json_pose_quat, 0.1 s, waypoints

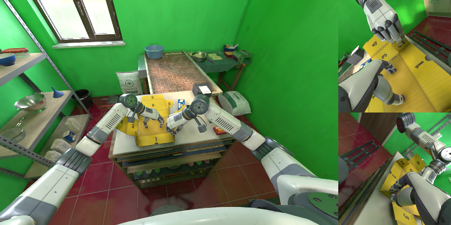R 464 -89 66, 12 0 -99, 0 100 0, 0, tips 15 41 124, 24 53 126, 6 54 125, -9 41 58, -21 40 53. L 555 17 28, 1 -1 -100, 2 100 -1, 72, tips 15 -2 124, 23 -88 125, 6 -90 125, -10 -40 65, -22 -39 58. Base. Head -9 46. Camera 125 -11 573, 69 -10 -72, -15 -99 0
{"right": {"position": [0.464, -0.089, 0.066], "rotation": [0.058, 0.000, 0.998, -0.001], "gripper": 0.000, "thumb": [0.015, 0.041, 0.124], "index": [0.024, 0.053, 0.126], "middle": [0.006, 0.054, 0.125], "ring": [-0.009, 0.041, 0.058], "little": [-0.021, 0.040, 0.053]}, "left": {"position": [0.555, 0.017, 0.028], "rotation": [0.004, 0.008, 1.000, -0.004], "gripper": 0.072, "thumb": [0.015, -0.002, 0.124], "index": [0.023, -0.088, 0.125], "middle": [0.006, -0.090, 0.125], "ring": [-0.010, -0.040, 0.065], "little": [-0.022, -0.039, 0.058]}, "base": [0.000, 0.000, 0.000], "head": [-0.149, 0.801]}

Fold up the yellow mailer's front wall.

{"right": {"position": [0.491, -0.089, 0.074], "rotation": [0.018, 0.000, 1.000, 0.000], "thumb": [0.018, 0.063, 0.115], "index": [0.021, 0.041, 0.121], "middle": [0.005, 0.045, 0.120], "ring": [-0.010, 0.041, 0.057], "little": [-0.021, 0.040, 0.052]}, "left": {"position": [0.556, 0.020, 0.009], "rotation": [-0.001, 0.008, 1.000, 0.003], "gripper": 0.073, "thumb": [0.015, -0.002, 0.125], "index": [0.023, -0.091, 0.125], "middle": [0.006, -0.091, 0.126], "little": [-0.021, -0.039, 0.058]}, "head": [-0.146, 0.801]}
